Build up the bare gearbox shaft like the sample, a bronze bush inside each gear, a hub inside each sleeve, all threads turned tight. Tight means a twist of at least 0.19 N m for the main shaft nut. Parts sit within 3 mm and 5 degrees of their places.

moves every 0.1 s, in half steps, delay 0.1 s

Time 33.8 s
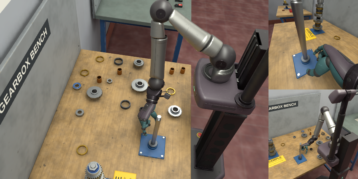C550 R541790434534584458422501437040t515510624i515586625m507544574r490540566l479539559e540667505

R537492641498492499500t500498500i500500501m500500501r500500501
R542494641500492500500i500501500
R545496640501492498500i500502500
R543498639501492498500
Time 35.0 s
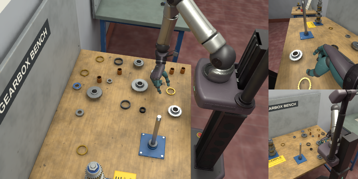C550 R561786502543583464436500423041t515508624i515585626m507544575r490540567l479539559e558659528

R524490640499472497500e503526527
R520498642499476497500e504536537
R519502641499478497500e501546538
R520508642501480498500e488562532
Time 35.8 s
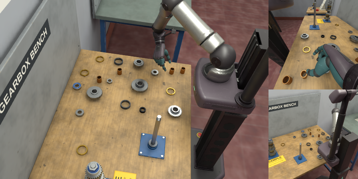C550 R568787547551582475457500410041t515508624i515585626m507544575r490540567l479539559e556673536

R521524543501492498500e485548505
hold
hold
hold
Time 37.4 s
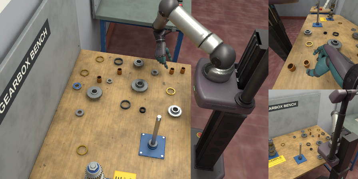C550 R572791555553582478461500408041t515508624i515585626m507544575r490540567l479539559e554682538

R522532490i500496500
R526540488t500504500i500495500
R529542487t500503500i500495500
R526538488t500503500i500495500
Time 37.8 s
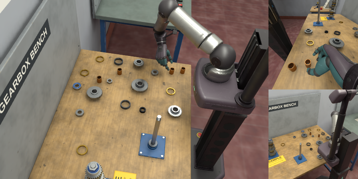C550 R574795554553582478461500408034t515513624i515581626m507544575r490540567l479539559e554685539

R522528490t500503500i500495500
R516520493t500504500i500494500
Rt500504500i500494500
R505506496t500504500i500494500
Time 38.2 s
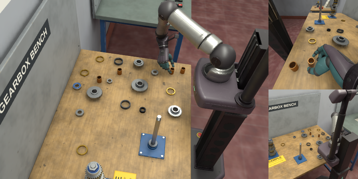C550 R578800552553582478461500408028t515516624i515574626m507544575r490540567l479539559e554689540

Rt500504500i500494500
R502500497t500504500i500494500
Rt500505500i500494500
Rt500505500i500493500
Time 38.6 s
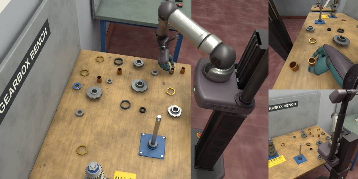C550 R578801552553582478461500408019t515521624i515567626m507544575r490540567l479539559e554689541

Rt500505500i500493500
Ri501495498m500500499r500500499
Rt501510498i502489496m500500497r500500497l500501499
Rt502517496i503484494l501500497
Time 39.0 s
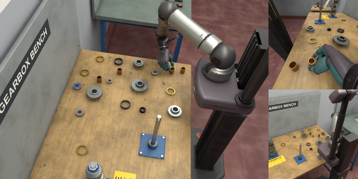C550 R578801552553582478461500408015t515523625i515564626m507544575r490540566l479539559e554689540

Rt502519494i503483494m500500497r500500497l501500497
Rt502519494i503482494m500500497r500500497l501500497
R501490498t501518495m500500497r500500497
R501474498m500500497r500500497l500500498
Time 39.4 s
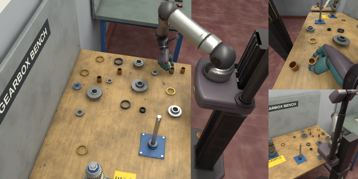C550 R578801552553582478461500408013t515525624i516563625m507544571r490540563l479539556e554689540

R499456486500502500500m500500497r500500497l500500498
R494442464500504500500
R488434435500506500500t503518496m500500497r500501497l500501498e493422461
R479428406500508500500
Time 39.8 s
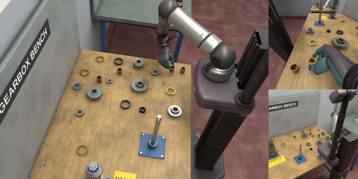C550 R578796550553582477460500408013t514525624i516563626m507544567r490540559l479539554e553684539

R475424385500510500500m500500497l500501498
R474424375500512500500
R474426371500512500500m500501498r500501499l500501499
R474428371499512502500
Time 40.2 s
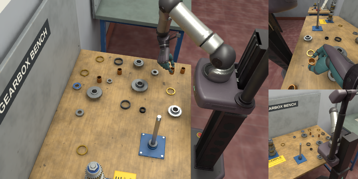C550 R574784534552582475456501410013t515525624i516563626m507544564r490541557l478541551e551669528

R473428370497512501500e513408419
R473428370497512501500r499502499e522410420
R474426371498512499500e530410418
R476424372500514500500e539412414
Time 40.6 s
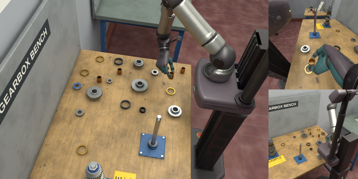C550 R569773513550582472450500413014t515525625i516563626m507545563r490542556l478541551e553654515

R477422375500516500500e552412412
R477418377500518500500
R475416381500520500500
R475412381497520501500
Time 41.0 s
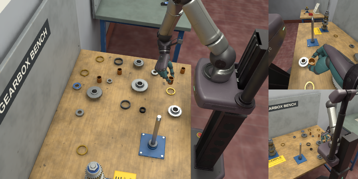C550 R564761492547582468443501418014t515525625i516563626m507545563r490543556l478541551e560640501

R474416380497520501500
R470420378497520501500
R467428376498520499500
R464436372500518500500
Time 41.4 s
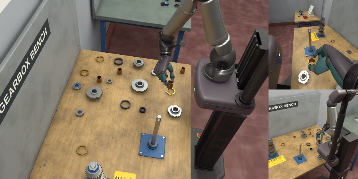C550 R559747473543582463435500424014t515525625i516563626m507545563r490543556l478541551e575627487

R464442369500516500500
R463448366499514502500
R461452365499514502500
R459458364497514501500
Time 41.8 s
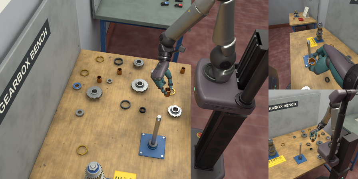C550 R553738451540582459428501431014t515525625i516563626m507545563r490543556l478541551e590621479

R459464369499514502500
R461474377499512502500
R467486399499512502500
R477500428
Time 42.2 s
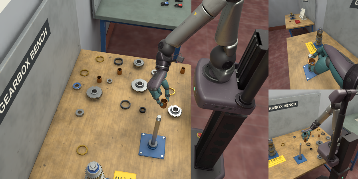C550 R546732430537582456423501436014t515525625i516563626m507545563r490543556l478541551e596619476

R486506457499508502500
R493506480
Rt503519495
R502500501500500500500
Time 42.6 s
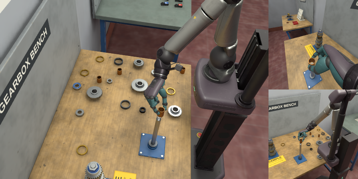C550 R543732420535582455421500439014t515525625i516563626m507545563r490543556l478541551e594620474

hold
hold
hold
hold
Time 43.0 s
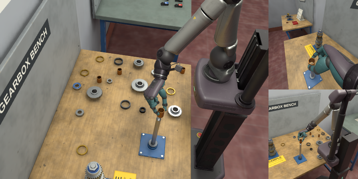C550 R543732420535582455421500439014t516525625i516563626m507545563r490543556l478541551e594620473

hold
R501498505
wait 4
R500506500502500501500
R498512499502500504500
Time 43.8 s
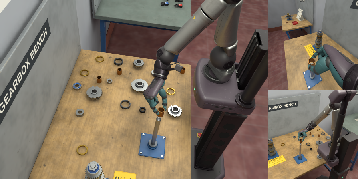C550 R543732420535582455421500439014t516525625i516563626m507545563r490543556l478541551e594620473

R498520499504500505500
R500526500
R502536501502500501500
R503546502
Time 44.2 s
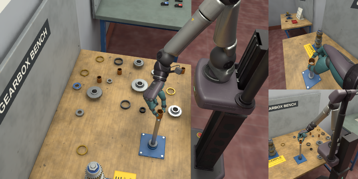C550 R542736420533584456421500439014t516525625i516563626m507545563r490543556l478541551e592620473

R501562503
R501580503
R501600503
R502618504
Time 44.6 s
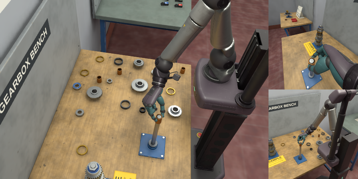C550 R542746420534583456421500439014t516525625i516563626m507545563r490543556l478541551e582624470

R502628504
R502634504
R502634504
R503634502e389624460
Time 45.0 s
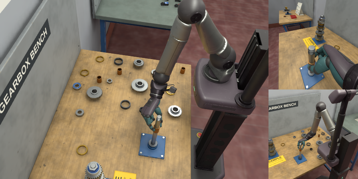C550 R542767420534583456421500439014t517525625i516562626m507545563r490543556l478541551e561637465

R503624502e407620461
R503610502
R502584504
R502560504t500519494
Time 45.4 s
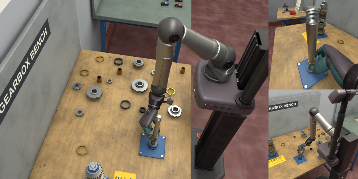C550 R542787420534583456421500439014t517525625i516563626m507545563r490543556l478541551e544656459

R501534503
hold
hold
hold
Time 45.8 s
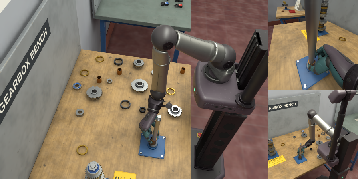C550 R542793420534583456421500439014t516525624i516563626m507545563r490543556l478541551e540665458

R502502501t500514497i501486496
R501498503t500505499i500495499
R495482513t500499500i500501500
R487462522t500497500i500503500
R478442533t500495500i501505500
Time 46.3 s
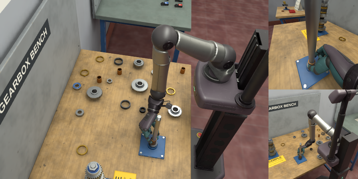C550 R542793420534583456421500439016t517524624i516564626m507545563r490543556l478541551e540664458

R476432541500502500500t499484500i500519499m500499505r500498504l500500503
R478442561499506502500t499475500i500528500m500499506r500499503l500499503
R481458584499508502500t499480500i499524500m500500506r500498507l501498506e515466549
R485478612498512503500m499500506r500500504l501499503e499488560
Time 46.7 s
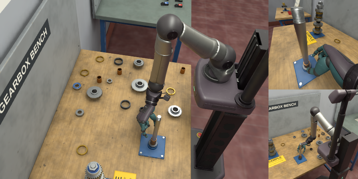C550 R538783426533584456420500440039t516509625i516582626m507544567r490542559l478541553e544655464

R488490630496512502500m499499505r500500504l500500503e489504570
R490500643495514504500m500499504r500500502l500500502
R489506647497514505500m500500502r500500502
R491510648497516505500
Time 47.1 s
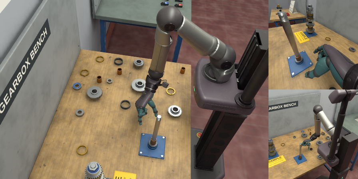C550 R535781445528583453416498446056t515498624i515595626m506543573r490541564l478540557e544654475

R494514648497518505500t500501500r500500501l501500501
R494516648496524507500r500499501
R497518647497528510500
R500514649497532510500r500499501l500499501e497540598
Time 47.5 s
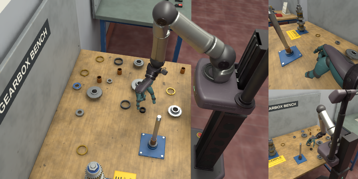C550 R533783469520583449411494455056t515498624i515595626m506544574r490541565l479540559e541658490

R503512648497532510500
R506508647498528508500
R506508647498524508500
R506508647499520506500
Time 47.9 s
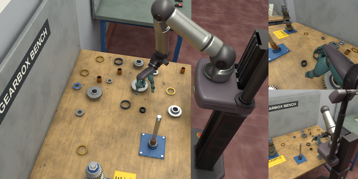C550 R532785492507583445405488471056t515499624i515595626m506544574r490540566l478539560e541665506

R505512645499518506500
R504516635500516504500
R503520616500514504500
R502524583500512504500
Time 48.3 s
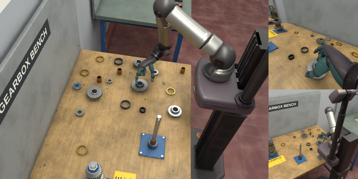C550 R533787516498583444403485481056t515499624i515595626m506544574r490540566l478539560e545671520

R501526549501510503500
R501520522
R500510507502504501500
R500504500
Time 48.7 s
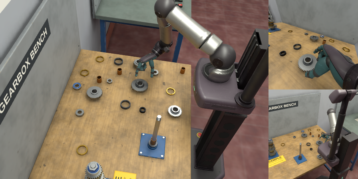C550 R533791527493582444402483487056t515499624i515595626m506544574r490540566l478539560e547676527

R501500498
hold
hold
hold
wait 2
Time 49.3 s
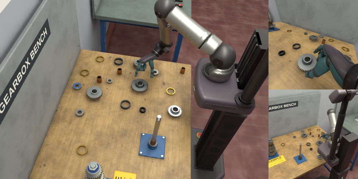C550 R532791527493583444402483488056t515499624i515595626m506544574r490540566l478539560e547677527

R502500497
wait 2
R502498497
hold
R501498498
hold
R501512491
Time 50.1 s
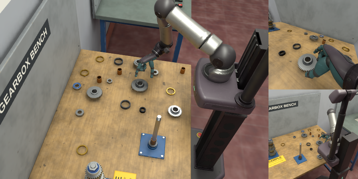C550 R532791526493583444402483488056t515499624i515595626m506544574r490540566l478539560e547676527

R499536474
R497554461
R495560457
R497548466
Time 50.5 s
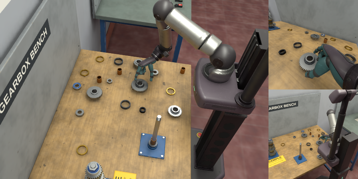C550 R532797523493583444402483488056t515499624i515595626m506544574r490540566l478539560e546680527

hold
hold
hold
hold
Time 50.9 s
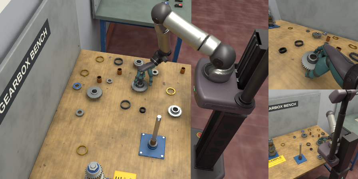C550 R531802519493583444402483488056t515499624i515595626m506544574r490540566l478539560e544684528

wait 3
Rt500505500i500497500
hold
hold
R502500501t500504500i500498500
Rt500504500i500497500
Rt500504500
Rt499500500i500501500
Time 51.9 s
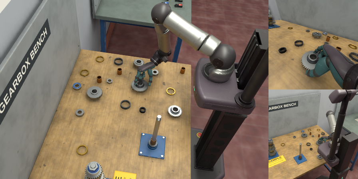C550 R531802520493583444402483488047t515505624i515592626m506544574r490540566l478539560e544685528

Rt500512500i500489501m500500499r500500499l501501499
Rt501525498i501475499m500500497r500500497l501500497
Rt502534495i502466497
Rm500500497r500500497l501500497
Rt501534494i502467496m500500497r500500497l501500497
Rm500500497
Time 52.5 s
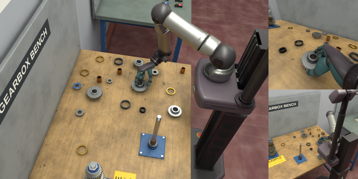C550 R532802520493583444402483487043t516508625i516589626m506544571r490540563l479539556e544685528

Rm500500497r500500497l500500498
hold
Rm500500497r500501497l500501498
hold
Rm500500497r500501498l500501498
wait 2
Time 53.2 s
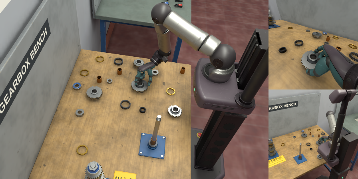C550 R532802520493583444402483487043t516508625i516589626m506544565r490541558l479540552e544685527

R500496500m500501498r500501499l500501499
R500492500
R500488500
R500484500r499502499l500501500
R501474498
R501464494499498502500
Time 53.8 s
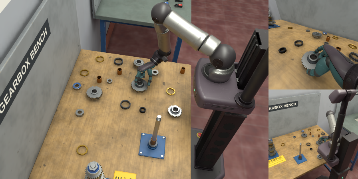C550 R531801520493583444402484488044t513508625i515589626m506545562r490542556l478541551e544684527

R502452480499496502500
R502438469499494502500t505534494e497450466
R503428448499492502500e499438455
R502422434501490503500
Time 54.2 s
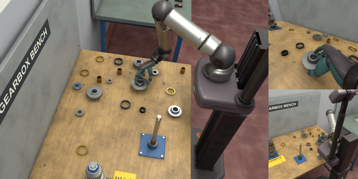C550 R531795517494583444402484486044t513508625i515589626m506545562r490543556l478542551e544678524

R504420419501488503500
R504418411499488502500
R505416405499488502500
R505414405499488502500
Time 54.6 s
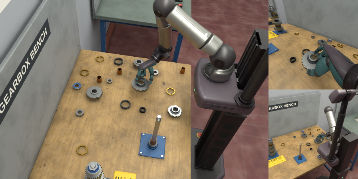C550 R532784506497583444403483480044t513508625i515589626m506545562r490543556l478542551e544666515

R506414404499488502500
R505414405499488502500
R507412406499488502500
R508412407499488502500
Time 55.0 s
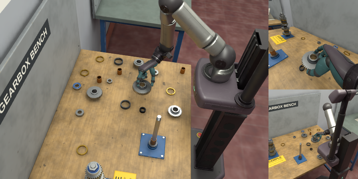C550 R532771490500583444405483474044t514508625i515589626m506545562r490543556l478542551e549652503

R511408411497488501500
R512406414497488501500
R512404417499488502500t506534494
R513402419499488502500
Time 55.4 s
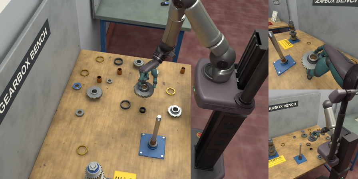C550 R533757475504583444407483468044t514508625i515589626m506545562r490543556l478542551e560637491

R516400421499488502500
R517398424499488502500
R520400423499488502500
R522404420499486502500
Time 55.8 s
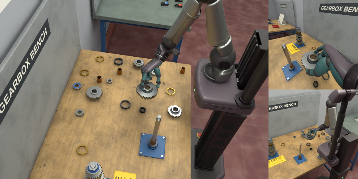C550 R535742462508583445409483462044t516508625i515589626m506545562r490543556l478542551e579625481

R526414413499484502500t503534494
R528428405499482502500
R531448397497482501500
R533468394497482501500
